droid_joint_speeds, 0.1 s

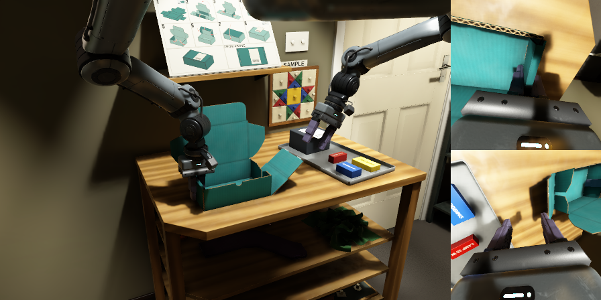R joints 32 57 -59 86 -57 2 104, 410 -284 917, 1 50 -87, 1 87 50, 60. L joints 50 20 -93 69 -60 -30 132, 417 127 821, 1 4 -100, 2 100 4, 14. Torso joints 774. Base. Camera -427 384 1308, 86 -36 -37, -40 -92 -3

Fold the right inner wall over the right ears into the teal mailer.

[-0.08, -0.26, -0.08, -0.23, 0.15, -0.11, -0.11, 0.36, 0.00, 0.02, 0.00, 0.02, 0.00, 0.00, 0.00, 0.90, -0.001, 0.000, 0.000, 0.00]
